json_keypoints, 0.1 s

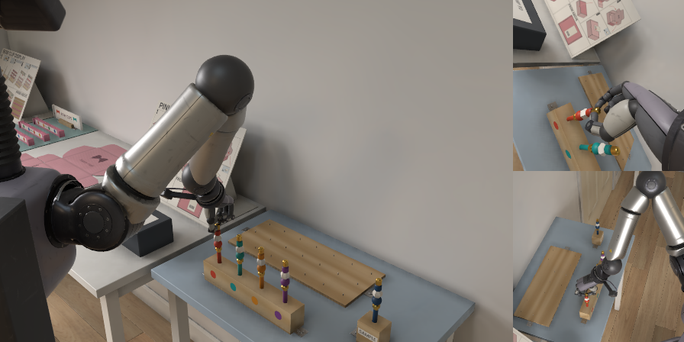R 398 -256 138, 0 0 -100, 98 -22 0, 4, tips 14 26 90, 15 48 91, 6 37 59, -8 34 52. Base. Camera -625 -527 764, 90 16 -41, 17 -99 -1
{"arm": {"points": [398.0, -256.0, 258.3, 386.2, -253.0, 138.4, 409.3, -258.2, 138.3], "thumb": [14.3, 25.9, 90.4], "index": [15.4, 47.6, 91.5], "middle": [5.6, 36.8, 59.0], "ring": [-8.1, 33.8, 52.5]}, "base": [0.0, 0.0, 0.000]}

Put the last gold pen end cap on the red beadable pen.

{"arm": {"points": [398.1, -256.0, 258.0, 387.8, -253.5, 138.0, 407.9, -258.0, 137.9], "thumb": [14.4, 28.1, 89.7], "index": [15.5, 45.7, 90.6], "middle": [5.5, 36.8, 58.9], "ring": [-8.1, 33.8, 52.4]}}
